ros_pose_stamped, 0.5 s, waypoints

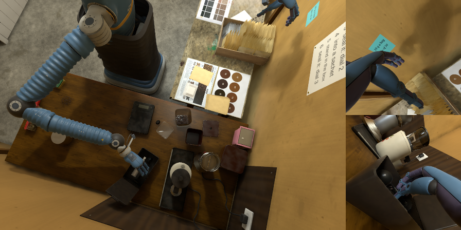R 461 -864 768, 36 -46 -81, 83 -22 51, 14, tips 15 26 144, 24 55 142, 5 55 142, -11 53 137. L 874 -13 1158, 0 0 -100, -100 0 0, 116, tips 15 27 139, 23 -111 142, 6 -111 142, -11 -112 137. Camera 600 -772 1982, -5 22 -97, 96 28 1
right_pose: {position: {x: 0.4612, y: -0.8636, z: 0.7683}, orientation: {x: 0.782, y: 0.540, z: 0.019, w: 0.310}}
right_gripper: {position: 0.0138}
right_thumb: {thumb_x: 0.0150, thumb_y: 0.0263, thumb_z: 0.1443}
right_index: {index_x: 0.0235, index_y: 0.0549, index_z: 0.1417}
right_middle: {middle_x: 0.0054, middle_y: 0.0553, middle_z: 0.1419}
right_ring: {ring_x: -0.0106, ring_y: 0.0530, ring_z: 0.1369}
left_pose: {position: {x: 0.8735, y: -0.0131, z: 1.1583}, orientation: {x: -0.707, y: 0.707, z: 0.001, w: 0.000}}
left_gripper: {position: 0.1162}
left_thumb: {thumb_x: 0.0151, thumb_y: 0.0268, thumb_z: 0.1388}
left_index: {index_x: 0.0231, index_y: -0.1109, index_z: 0.1422}
left_middle: {middle_x: 0.0060, middle_y: -0.1108, middle_z: 0.1421}
left_ring: {ring_x: -0.0105, ring_y: -0.1115, ring_z: 0.1375}

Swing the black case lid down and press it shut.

right_pose: {position: {x: 0.4614, y: -0.8637, z: 0.7847}, orientation: {x: 0.782, y: 0.540, z: 0.019, w: 0.310}}
right_gripper: {position: 0.0153}
right_thumb: {thumb_x: 0.0150, thumb_y: 0.0270, thumb_z: 0.1443}
right_index: {index_x: 0.0235, index_y: 0.0571, index_z: 0.1416}
right_middle: {middle_x: 0.0054, middle_y: 0.0570, middle_z: 0.1419}
right_ring: {ring_x: -0.0106, ring_y: 0.0571, ring_z: 0.1368}
left_pose: {position: {x: 0.8734, y: -0.0132, z: 1.1584}, orientation: {x: -0.707, y: 0.707, z: 0.001, w: 0.000}}
